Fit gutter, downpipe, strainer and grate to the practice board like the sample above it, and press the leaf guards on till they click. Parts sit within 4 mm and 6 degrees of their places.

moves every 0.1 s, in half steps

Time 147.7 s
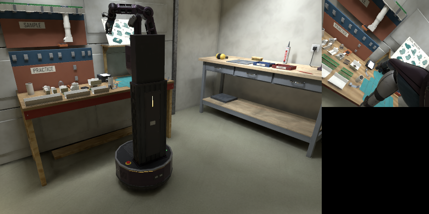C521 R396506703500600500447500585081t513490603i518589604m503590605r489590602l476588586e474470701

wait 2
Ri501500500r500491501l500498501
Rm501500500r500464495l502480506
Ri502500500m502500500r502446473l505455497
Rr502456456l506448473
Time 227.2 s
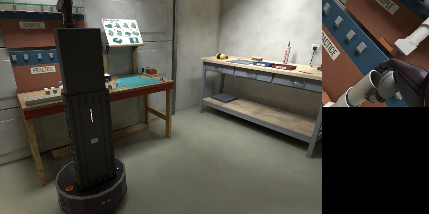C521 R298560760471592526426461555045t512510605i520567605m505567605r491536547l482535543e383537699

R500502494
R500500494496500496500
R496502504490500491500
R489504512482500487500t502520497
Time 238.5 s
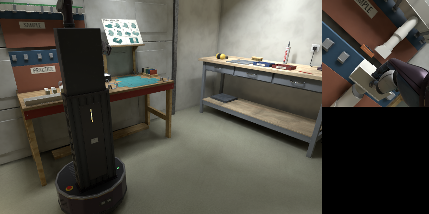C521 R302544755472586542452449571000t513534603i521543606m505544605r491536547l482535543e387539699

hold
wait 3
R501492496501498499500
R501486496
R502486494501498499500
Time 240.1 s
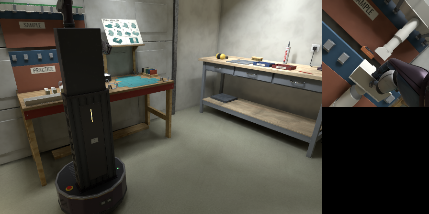C521 R302542755472587541448450569000t514534603i521543606m505543605r491536547l482535543e387537699

R498508496499500499500
R498508496499502499500
R498504496499502499500
R498500496
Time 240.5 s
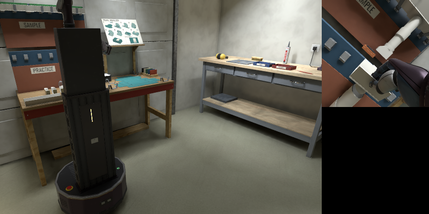C521 R302544755473588540448452570000t514534603i521543606m505543605r491536547l482535543e387538699

hold
Rt508544465i491473482m497475480
R500500497499500499500
R499506499491500492500
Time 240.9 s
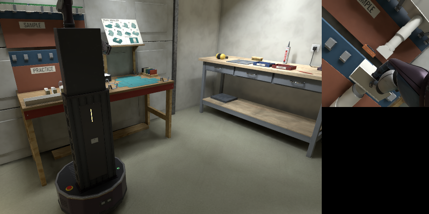C521 R302545755474588539447453571000t513534603i520543606m505543605r491536547l482535543e387537699

R497512497484500488500
R496516496485500490500e486486501
R500518497491500492500e490490502
R503518497494500495500
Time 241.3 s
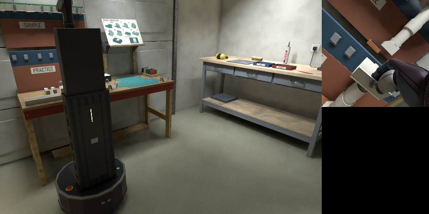C521 R301549755480593531444464575000t513533604i520543605m505543605r491536547l482535543e384535699

R503516497496500496500
R501516496499498499500
R500514494501498501500
hold
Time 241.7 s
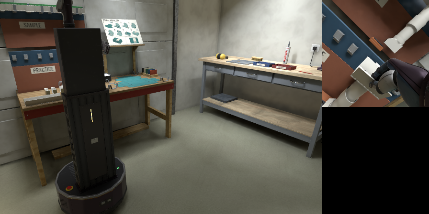C521 R301552755480593530443464574000t513533604i520543605m505543604r491536547l482535543e384536699

R501502496
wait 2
Rt506537476i493479488m498481487
R501498496t502514495i498492497m499493497
Rt500499500i500501500m500501500
Rt500497500i500503500m500503500
Rt500496499i500505499m501505499
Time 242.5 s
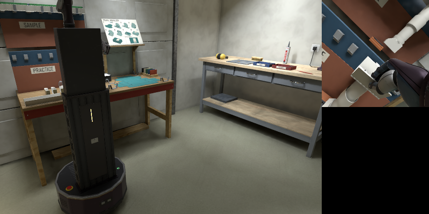C521 R302552755480593530443464574002t513531604i521545606m505545605r491536547l482535543e384537699

Rt500484499i500517499m500517499r500500503l500500502
Rt500489501i499517499r500499503l500499503
Rt500490501i499513500m500512501r500498506l500498505
Rt499493501i499507500m500507501
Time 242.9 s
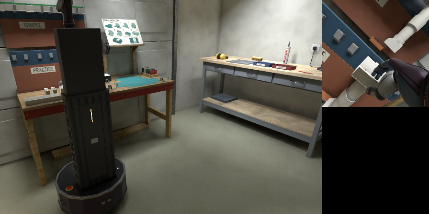C521 R302552755480593530443464574030t513519604i520562605m505561604r491535551l481534546e384537699

Rr500500503l500500502
Rr500500502l501500501
Rt500499500l501500501
Rr500500502
Rl500500501
Rl500500501
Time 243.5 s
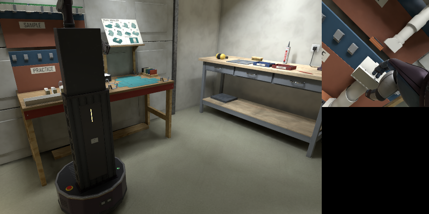C521 R302552755480593530444464574038t512514605i520565605m505565605r491534555l482533550e384537699

hold
hold
R509472487t500501500i500499500m500498500
R521448473t501514497i500494499m500493498r500500499
R543444455501498501500t500504500i500496500m500496500r500499500
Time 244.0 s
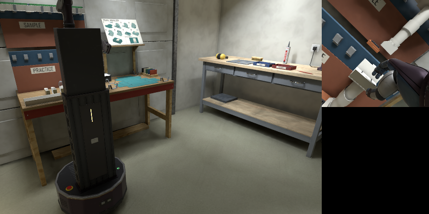C521 R305546751480593530444464574028t513520604i520561605m505561604r491534555l482533550e387535700

R560464441500494500500t501517496i499492499m500492498r500500499l500500499
R572508443500492500500t500497501i500501501m500501501r500500501l501500500
R572552452499492501500t500495501i500501501e604524483
R568580459499490501500
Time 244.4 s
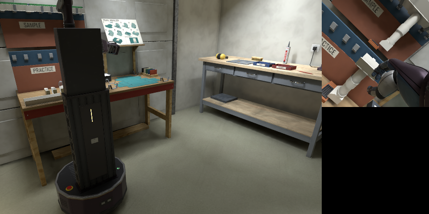C521 R320550741477593530440463571027t513521604i520560605m505560605r491534556l482533550e404537698

R563590462499490501500
R560594465499490501500
R556594470500490500500
R554596473500492500500
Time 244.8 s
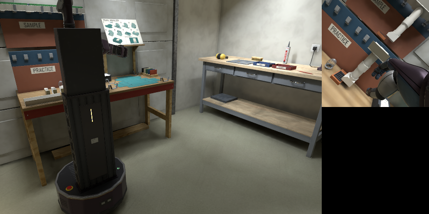C521 R332570735474592528436462566030t513518605i520560606m505561605r491534556l483533550e422542692

R548600476499492501500
R543602482500492503500
R538608488501492501500
R527608497500494500500
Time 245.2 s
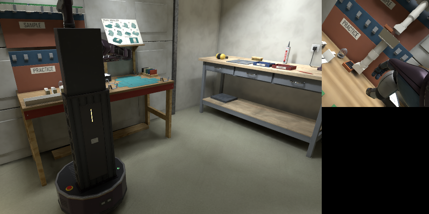C521 R341592732472592527433461563030t513518605i520560606m505561605r491534556l483533550e432547685

R519606503500494500500e498536487
R509588508e488536492
R502566510500498500500e486532495
R498536506
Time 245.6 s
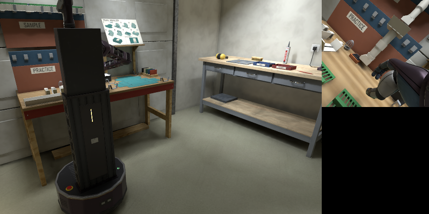C521 R343609734471592526431461561030t513518605i520560606m505561605r491534556l483533550e430554683

hold
hold
hold
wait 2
R497498500
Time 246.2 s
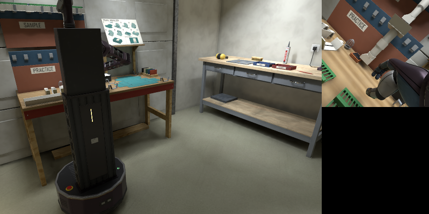C521 R343609734471592526431461561030t513518605i520560606m505561605r491534556l483533550e429556683

hold
hold
hold
B500499500
B502495500
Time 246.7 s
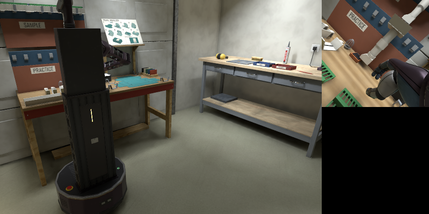C521 R343609734471592526431461561030t513518605i520560606m505561605r491534556l483533550e429556683

R500500500 B504490500
B506485500
B508480500
B510474500
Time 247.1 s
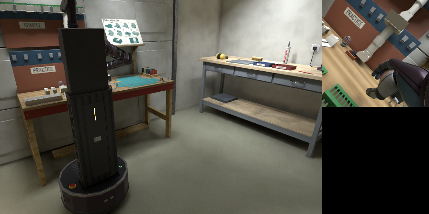C521 R347609741471592526431461561030t513518605i520560606m505561605r491534556l483533550e433556689

B512470500
B514466500
B516461500
B517457500
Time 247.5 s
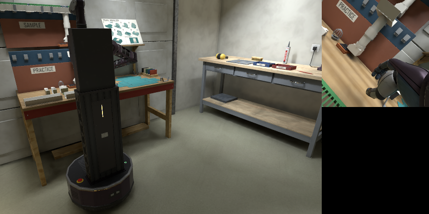C521 R354609754471592526431461561030t513518605i520560606m505561605r491534556l483533550e441556702

B519453500
B520450499
B521447499
B522444500
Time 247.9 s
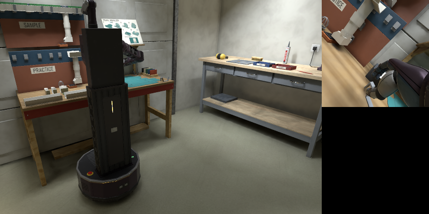C521 R366609774471592526431461561030t513518605i520560606m505561605r491534556l483533550e453556722

B524442500
B525439500
B525437500
B525437500
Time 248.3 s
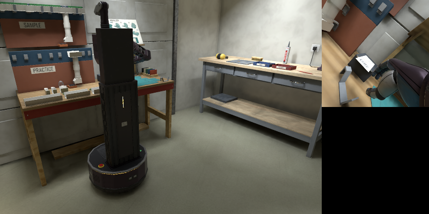C521 R383609801471592526431461561030t513518605i520560606m505561605r491534556l483533550e468556747

B525436500
B525436500
B526436500
B525437499
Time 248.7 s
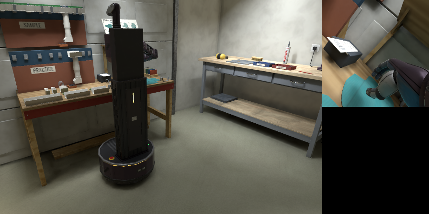C521 R399609827471592526431461561030t513518605i520560606m505561605r491534556l483533550e483556773

B525438499
B525439500
B524441500
B522443500
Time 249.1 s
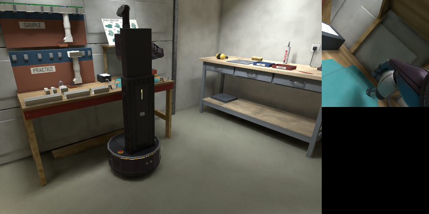C521 R413609852471592526431461561030t513518605i520560606m505561605r491534556l483533550e498556797

B521446500
B520450500
B519453500
R497498497 B518457500
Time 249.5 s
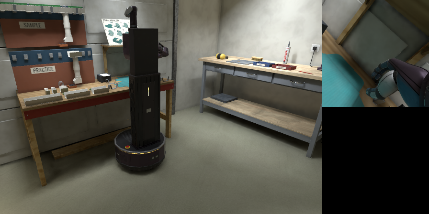C521 R425609871471592526431461561030t513518605i520560606m505561605r491534556l483533550e511556818

B516460500
B514465500
B512468500
B511473499
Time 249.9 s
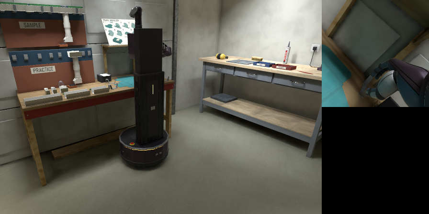C521 R434609885471592526431461561030t513518605i520560606m505561605r491534556l483533550e519556832

B509479499
B506484500
B504489500
B502495500
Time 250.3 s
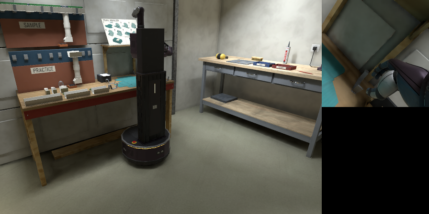C521 R437609891471592526431461561030t513518605i520560606m505561605r491534556l483533550e524556839

hold
hold
hold
hold
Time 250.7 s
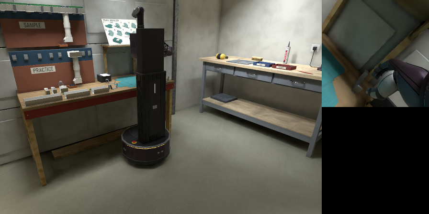C521 R437609891471592526431461561030t513518605i520560606m505561605r491534556l483533550e524556839

R493518499
R484536499
R485538502
R492528503
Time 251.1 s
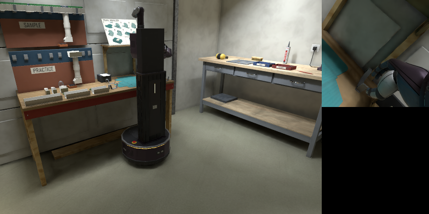C521 R435616891471592526431461561030t513518605i520560606m505561605r491534556l483533550e521560839

R496516502
R497508500
hold
hold
R499498499
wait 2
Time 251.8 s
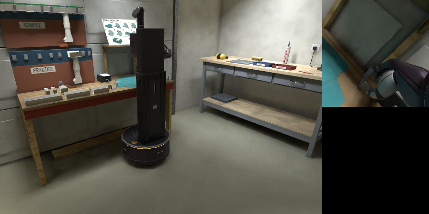C521 R435618892471592526431461561030t513518605i520560606m505561605r491534556l483533550e519562839

hold
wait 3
R496510502500498500500t500506500i500494500m500495500
R492522503
R490530505t500506500i500494500m500495500
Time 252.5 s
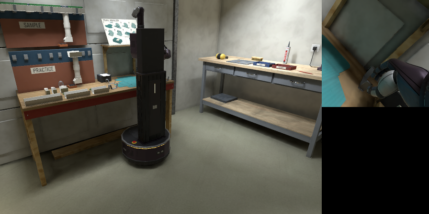C521 R434620892471592526431461561023t513522605i520556606m505557605r491534556l483533550e518563839

R490530505t500505500i500494500m500495500
R492524503t500504500i500494500m500495500
R494516500t500505500i500494500m500495500
R497508500t500505500i500493500m500495500
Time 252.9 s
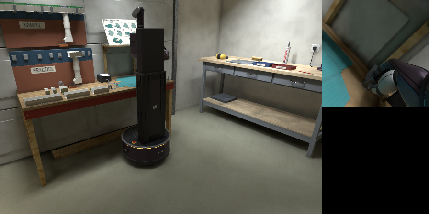C521 R432625893470592526431461561010t513528605i520549606m505551605r491534556l483533550e515567838

Rt500505500i500493500m500495500
Rt500505500i500494499m500495500
Rt500505500m500495500
Rt500501500m500495500
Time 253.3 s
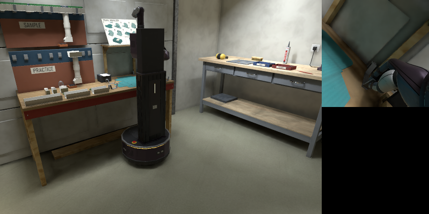C521 R432625894470592526431461561001t513531605i520544606m506546606r491534556l483533550e514567838

Rt502521490i497488495m499491494r500500498l500500499
Rt506539475i494479489m498482487l500500498
Rt510548458i491473483m497477481r500500497
Rt510546460l501500498
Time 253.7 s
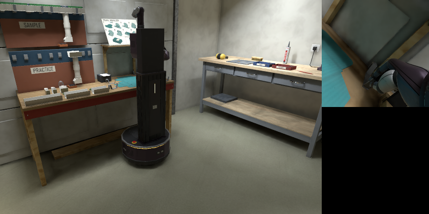C521 R432626894471592526431461561000t512534604i520543606m505545605r491534554l482533548e514567838

Rt510545461i491472482r500500498l501500498
Ri490472482m497476482r500500498
R501500499r500500498l500500498
hold
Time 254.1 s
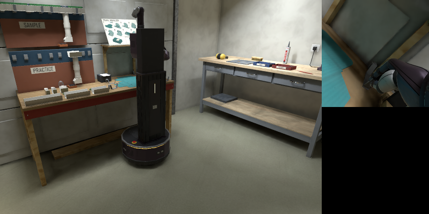C521 R433626894470592526431461561000t512534604i521542606m506545605r492534551l483533546e514567838

Rr500500498l500500498
hold
hold
R499490499t511545461r500501498l500501499
R499474499
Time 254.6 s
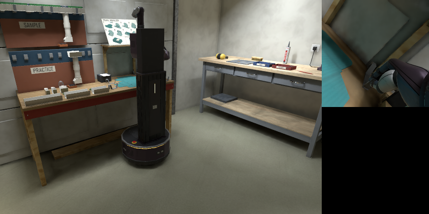C521 R433624894471592526431461561000t512534604i521542606m506545605r492534549l482534544e515567838

R500452497
R504430493
R513418488500502500500
R524410482501504501500r500501499l500501499
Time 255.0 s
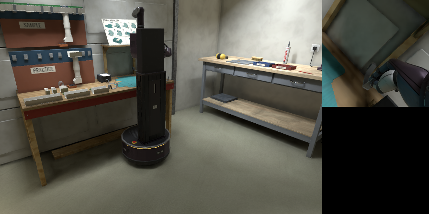C521 R435610892471592526432461562000t512534604i521542606m506545605r492534548l482534544e520558840

R531408477501504501500
R535408472501504501500
R535408472
R535410472500504500500
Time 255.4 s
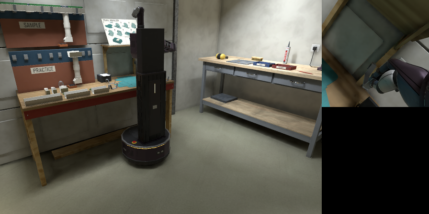C521 R442590887471591528434460563000t512534604i521542606m506545605r492535547l482535543e531546839

R531420477501504501500
R524438482
R515460486
R505482494
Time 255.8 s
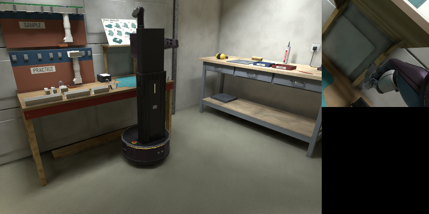C521 R447579884471591529435459564000t512534604i521542606m506545605r492535547l482535543e538536836

hold
Ri490472481r500501499
hold
B500501500
B498505500
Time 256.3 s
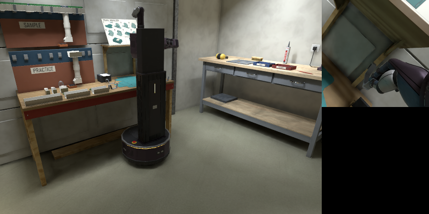C521 R447579884471591529435459564000t512534604i520542606m506545605r492536547l482535543e538535835

R497500497500502500500 B496511500
B494517500
R497496495500500500500 B492522500
B490527500
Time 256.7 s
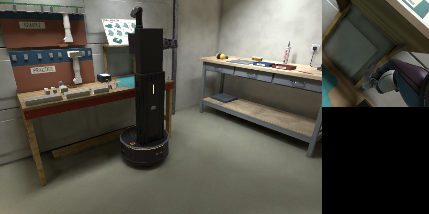C521 R443579878471591529435459564000t512534604i520542606m506545605r492536547l482535543e534536830

B488532500
B486538501
B484543501
B482547500
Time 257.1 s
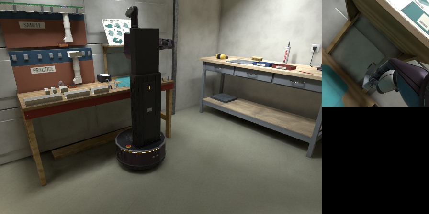C521 R434579863471591529435459564000t512534604i520542606m506545605r492536547l482535543e524536815

B481550500
B480554500
B479558500
B478561501
